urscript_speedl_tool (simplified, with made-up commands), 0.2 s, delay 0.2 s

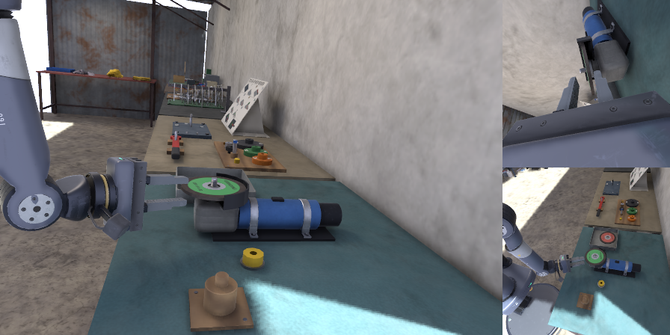R -105 221 586, 77 9 63, -1 99 -13, 29. Camera 320, 3 27 96, 99 -10 0

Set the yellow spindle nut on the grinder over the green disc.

speedl(in_tool([0.075, -0.053, 0.011, -0.52, -0.03, -0.49]), a=5)
rq_move(130)
